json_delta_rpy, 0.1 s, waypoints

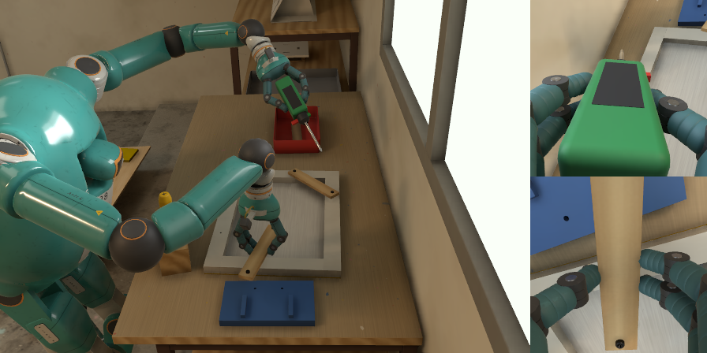R 531 -150 98, -1 2 -100, -96 28 1, 27, tips 0 -22 145, 12 23 146, -12 22 146. L 605 189 295, 47 -67 -57, -88 -30 -38, 35, tips 0 27 144, 12 -26 146, -12 -26 146. Base. Camera 623 -1105 870, -7 85 -52, 100 5 -5

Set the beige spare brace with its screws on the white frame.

{"right": {"position": {"x": -2.7, "y": 19.2, "z": 1.0}, "rotation": {"roll": -0.1, "pitch": 0.0, "yaw": 13.4}, "grip": 0.10, "thumb": {"thumb_x": 0.0, "thumb_y": 15.6, "thumb_z": -5.9}, "index": {"index_x": 0.0, "index_y": -12.6, "index_z": -3.8}, "middle": {"middle_x": 0.0, "middle_y": -13.7, "middle_z": -4.8}}, "left": {"position": {"x": -0.5, "y": 0.4, "z": 0.4}, "rotation": {"roll": -0.1, "pitch": -0.1, "yaw": 0.1}, "grip": 0.17, "thumb": {"thumb_x": 0.0, "thumb_y": -33.2, "thumb_z": -14.4}, "index": {"index_x": 0.0, "index_y": 27.7, "index_z": -10.8}, "middle": {"middle_x": 0.0, "middle_y": 27.7, "middle_z": -10.8}}, "base": {"forward": -0.2, "left": -0.5, "turn_left": 0.0}}
